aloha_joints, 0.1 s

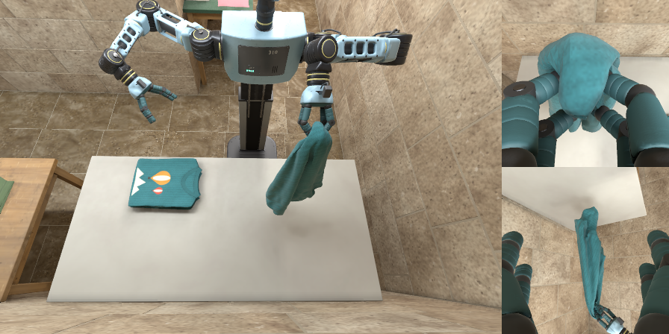R joints 87 130 -82 120 -40 78 18, 294 -402 471, 38 64 -67, -86 51 0, 112, tips 19 -66 131, 19 66 131, -19 66 131, -19 -66 131. L joints 128 43 -91 112 -104 83 -21, 532 124 661, 79 -1 -61, -1 -100 0, 1, tips 18 5 131, 19 -12 131, -19 -2 131, -19 6 131. Torso joints 893. Base. Camera 884 -81 1226, -40 4 -91, 1 100 3
[2.234, 0.743, -1.593, 1.947, -1.817, 1.453, -0.358, 0.01, 0.018, 0.005, 0.131, 0.019, -0.012, 0.131, -0.019, -0.002, 0.131, -0.019, 0.006, 0.131, 1.527, 2.275, -1.427, 2.100, -0.699, 1.355, 0.309, 1.00, 0.019, -0.066, 0.131, 0.019, 0.066, 0.131, -0.019, 0.066, 0.131, -0.019, -0.066, 0.131, 0.893, 0.000, 0.000, 0.000]

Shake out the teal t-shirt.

[2.300, 0.714, -1.548, 1.838, -1.815, 1.464, -0.442, 0.00, 0.019, -0.033, 0.097, 0.019, 0.039, 0.076, -0.019, 0.045, 0.072, -0.019, -0.042, 0.073, 1.527, 2.275, -1.427, 2.100, -0.699, 1.355, 0.309, 1.00, 0.019, -0.066, 0.131, 0.019, 0.066, 0.131, -0.019, 0.066, 0.131, -0.019, -0.066, 0.131, 0.893, 0.000, 0.000, 0.000]
